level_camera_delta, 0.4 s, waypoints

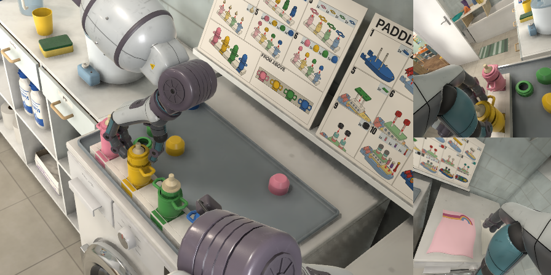R 160 609 326, 0 100 0, 97 0 26, 119, tips 21 -14 152, 30 130 154, 6 130 154. L -96 794 845, 2 100 -1, 94 -2 -35, 41, tips 22 -27 153, 34 -88 154, 9 -89 154. Camera 912, 4 66 75, 100 -6 0

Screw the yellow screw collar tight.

R500499501i500500500m500500500 L499502500503600499486t502476494i498513497m500512496
